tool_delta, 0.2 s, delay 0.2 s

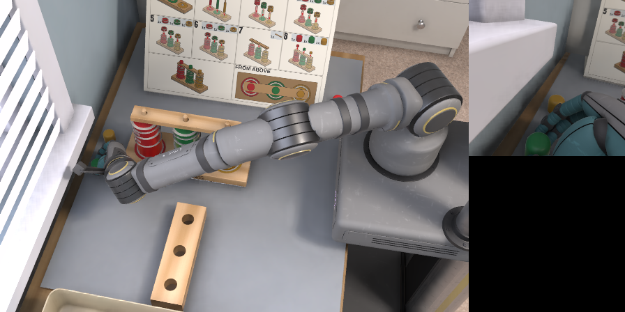R -273 1060 697, -59 80 14, 24 0 97, 20, tips 13 22 104, 19 55 105, 5 54 105. Base. Camera 1848, 1 83 56, 100 -2 0

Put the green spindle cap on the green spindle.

R501466448514468476485t500511497i499494498m500493497 B500500500
